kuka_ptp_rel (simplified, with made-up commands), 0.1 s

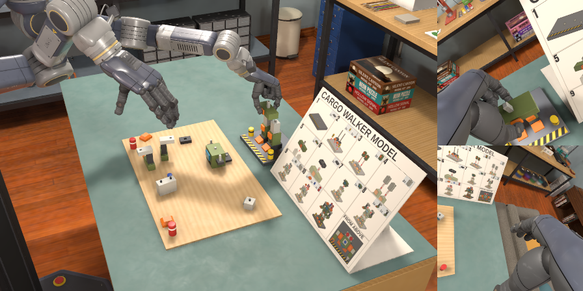R joints -66 83 51 102 -71 -97 -26, 483 -61 411, 0 0 -100, 100 0 0, 96, tips 15 -12 123, 21 106 124, 4 106 125, -13 107 122, -28 104 102. L joints 50 68 -75 58 44 -57 50, 663 418 164, 10 -14 -98, -81 -58 0, 19, tips 15 -24 124, 15 -70 125, 6 -45 63, -10 -43 56, -22 -42 51. Torso joints 698. Base. Camera 827 -809 914, -20 78 -59, 97 25 -1

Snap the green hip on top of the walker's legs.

R: PTP_REL {A1 -0.03, A2 -0.05, A3 0.03, A4 0.06, A5 0.03, A6 0.02, A7 -0.01}
L: PTP_REL {A1 -0.40, A2 -0.49, A3 0.20, A4 -1.81, A5 -0.20, A6 1.27, A7 -0.18}
L: GRIP(4.1)
